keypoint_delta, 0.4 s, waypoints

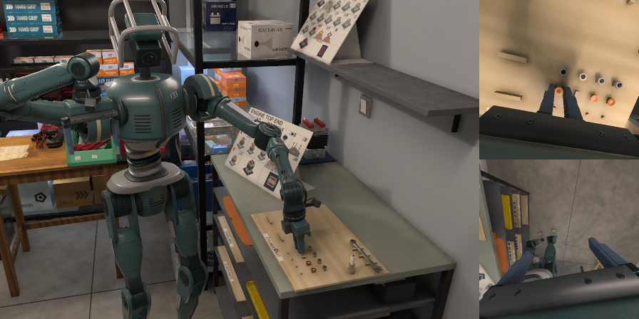R -383 424 1074, 0 100 0, -82 0 -57, 110. L 205 816 1177, 18 98 5, 28 -1 -96, 17. Base. Camera 842, 0 40 92, 100 -1 0

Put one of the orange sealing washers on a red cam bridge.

R500500500 L500491500498500508502500492 B500500500
